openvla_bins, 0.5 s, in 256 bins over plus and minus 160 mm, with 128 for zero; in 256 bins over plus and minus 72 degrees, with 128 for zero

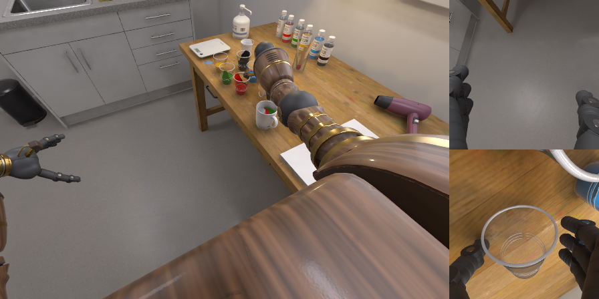R 204 -298 946, 24 26 94, -8 -96 28, 88, tips 0 -54 145, 23 52 147, 0 52 147, -23 52 147. L -523 33 644, 28 -5 96, 52 85 -11, 126, tips 0 76 145, 23 -74 147, 0 -74 147, -23 -74 147. Camera 610, 0 -61 -79

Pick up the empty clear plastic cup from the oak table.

128 128 128 128 128 128 152 128 134 128 128 120 128 128 122 128 128 122 128 128 128 128 128 128 128 255 128 128 128 128 128 128 128 128 128 128 128 128
